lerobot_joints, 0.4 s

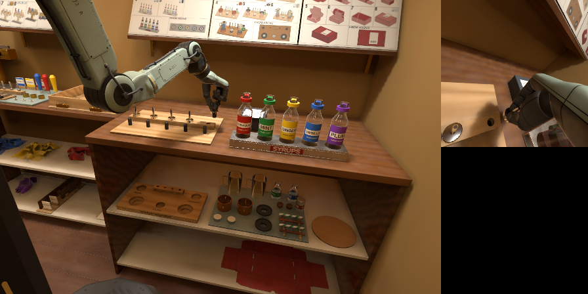R joints -13 12 97 -14 -71 22, 663 101 114, 5 -1 -100, 99 -15 5, 0, tips 19 45 148, 22 67 150, 8 54 76, -13 51 68. Torso joints 787. Base. Camera -76 -617 439, 66 60 -45, 69 -72 4
{"j1.pos": -12.7, "j2.pos": 12.2, "j3.pos": 96.6, "j4.pos": -14.3, "j5.pos": -71.2, "j6.pos": 21.5, "grip.pos": 0, "thumb_x.pos": 19.4, "thumb_y.pos": 45.1, "thumb_z.pos": 148.3, "index_x.pos": 22.1, "index_y.pos": 67.0, "index_z.pos": 150.0, "middle_x.pos": 7.8, "middle_y.pos": 54.1, "middle_z.pos": 75.9, "ring_x.pos": -13.5, "ring_y.pos": 50.8, "ring_z.pos": 67.6, "t1.pos": 787.2, "forward.pos": 0.0, "left.pos": 0.0, "turn_left.pos": 0.0}

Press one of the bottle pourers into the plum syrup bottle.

{"j1.pos": -2.9, "j2.pos": 17.2, "j3.pos": 97.8, "j4.pos": -9.4, "j5.pos": -76.5, "j6.pos": 13.6, "grip.pos": 0, "thumb_x.pos": 21.4, "thumb_y.pos": 58.6, "thumb_z.pos": 143.8, "index_x.pos": 24.0, "index_y.pos": 56.0, "index_z.pos": 145.4, "middle_x.pos": 7.8, "middle_y.pos": 54.1, "middle_z.pos": 75.7, "ring_x.pos": -13.4, "ring_y.pos": 50.9, "ring_z.pos": 67.4, "t1.pos": 787.2, "forward.pos": 0.2, "left.pos": 0.0, "turn_left.pos": 0.0}
